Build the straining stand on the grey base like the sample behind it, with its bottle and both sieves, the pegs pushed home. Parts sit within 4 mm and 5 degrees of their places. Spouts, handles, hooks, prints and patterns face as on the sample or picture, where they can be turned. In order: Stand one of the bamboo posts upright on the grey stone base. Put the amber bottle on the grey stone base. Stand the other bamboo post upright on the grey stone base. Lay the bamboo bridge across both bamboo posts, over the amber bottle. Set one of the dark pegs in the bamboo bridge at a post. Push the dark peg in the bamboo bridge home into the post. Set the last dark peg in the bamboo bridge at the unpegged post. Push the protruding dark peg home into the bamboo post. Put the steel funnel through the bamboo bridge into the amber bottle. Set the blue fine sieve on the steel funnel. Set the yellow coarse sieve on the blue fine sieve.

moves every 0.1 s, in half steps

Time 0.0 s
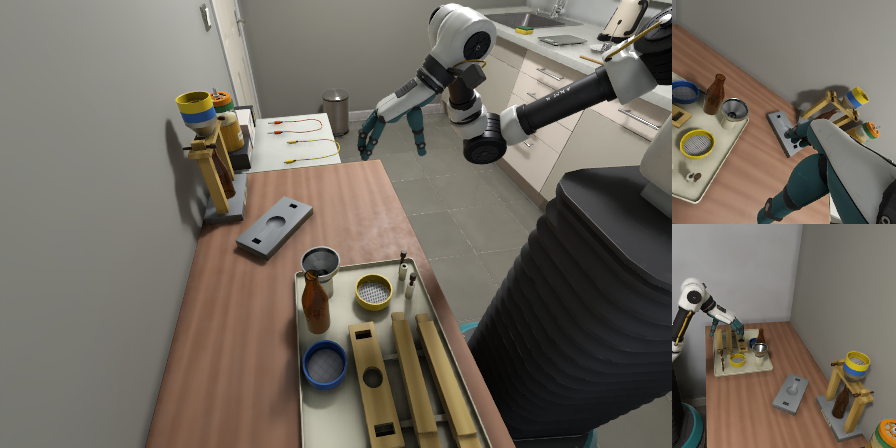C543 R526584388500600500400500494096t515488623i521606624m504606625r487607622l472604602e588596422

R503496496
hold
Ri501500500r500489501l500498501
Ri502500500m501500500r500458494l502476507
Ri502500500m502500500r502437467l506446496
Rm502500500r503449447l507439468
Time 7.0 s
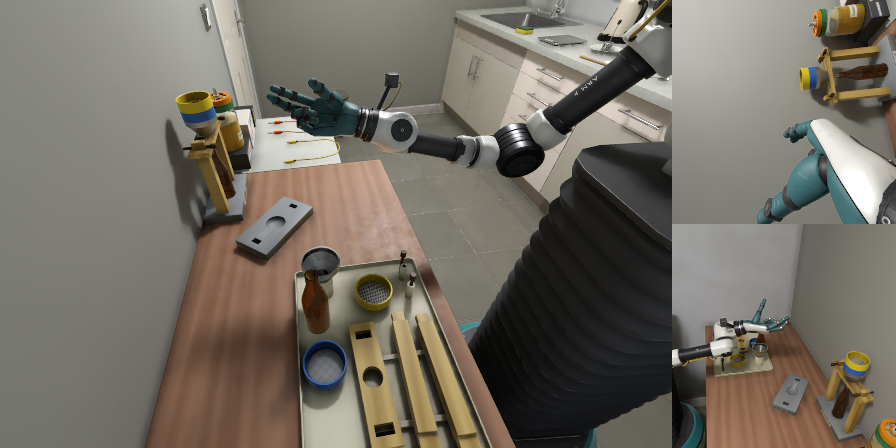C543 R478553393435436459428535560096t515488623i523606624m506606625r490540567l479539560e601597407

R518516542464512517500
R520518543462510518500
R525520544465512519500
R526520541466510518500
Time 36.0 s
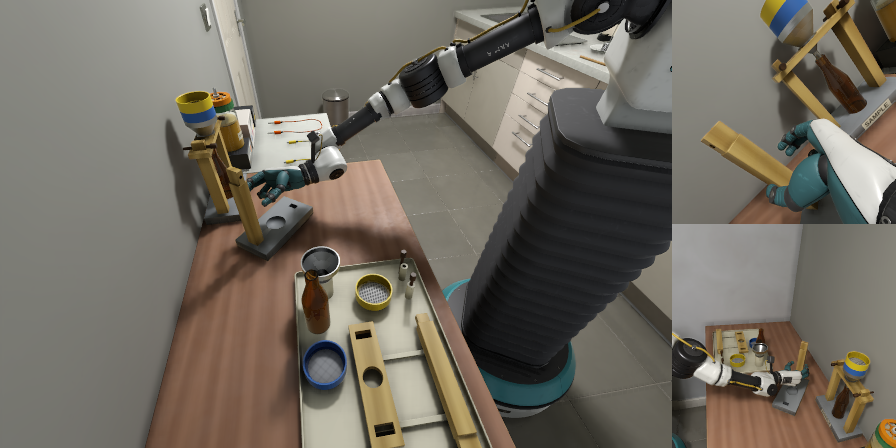C543 R447620399451513414413505550049t515515624i524579626m507578626r490540566l479539559e552568447

R527484516462502494500
R521488503459504493500
R520490500459504493500
R522488499459504493500
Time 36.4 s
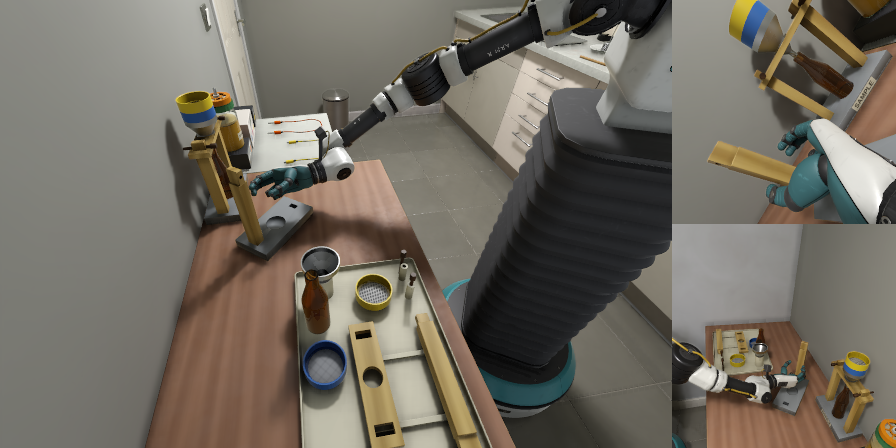C543 R451617402450493414415522548049t515515624i524579626m507578626r490540566l479539559e555570450

R521486497461502492500
R520488495462502494500
R520488495462502494500
R519490493459504493500
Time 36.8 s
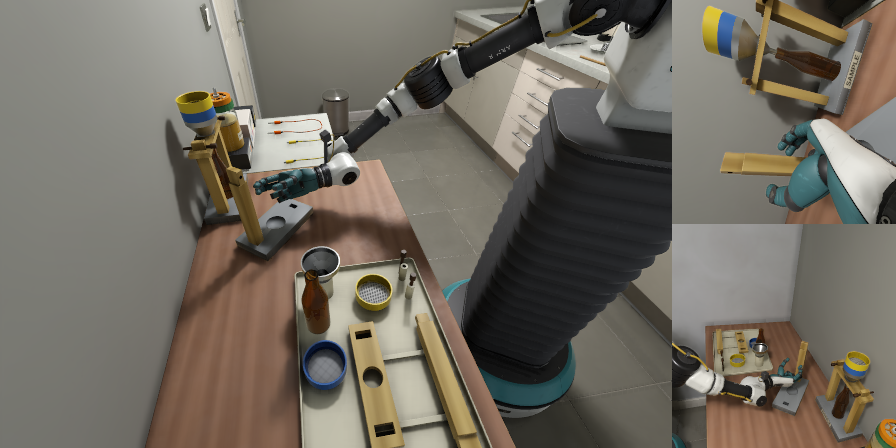C543 R454615402447472420417539541049t515515624i524579626m507578626r490540566l479539559e557572451

R518490491459502493500
R519490489460502495500
R516488488462502494500
R516488488462504494500
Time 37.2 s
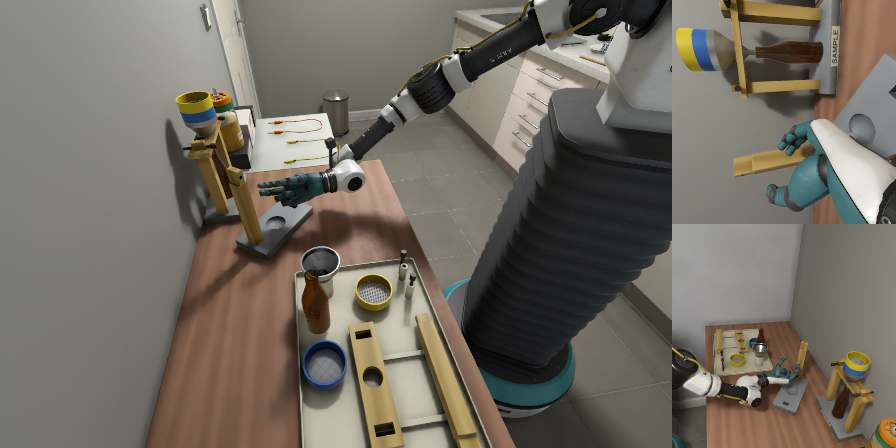C543 R457613400444454431420553529049t515515624i524579626m507578626r490540566l479539559e559575450

R516486488460502495500
R518488487460502495500
R517488485460502495500
R516488486461502492500
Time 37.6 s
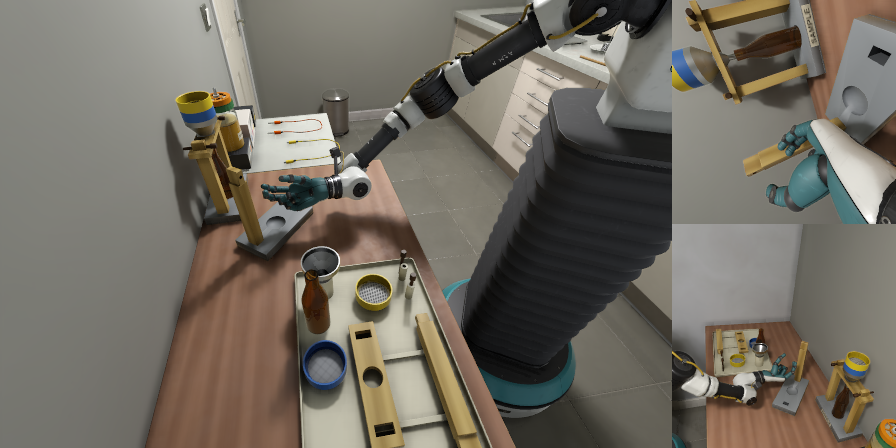C543 R459611399441440447423562515049t515515624i524579626m507578626r490540566l479539559e561578449

R516488486460502495500
R516490486460502495500
R515490484460502495500
R514488482460502495500
